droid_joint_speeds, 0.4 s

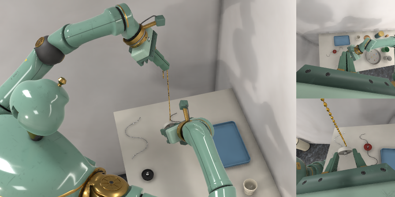R joints 78 75 -63 125 121 -62 -1, 472 -205 962, 28 67 -69, 89 -45 -8, 44. L joints 130 -11 -62 57 128 -107 46, 492 -182 1242, 25 -51 -82, -89 -45 0, 1. Torso joints 232. Camera -287 -709 2184, 52 40 -76, 55 -83 -7

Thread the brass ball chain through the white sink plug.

[0.00, 0.00, 0.00, 0.00, 0.00, 0.00, 0.00, 0.68, 0.13, -0.18, 0.02, -0.18, 0.02, -0.01, 0.04, 1.00, 0.000]
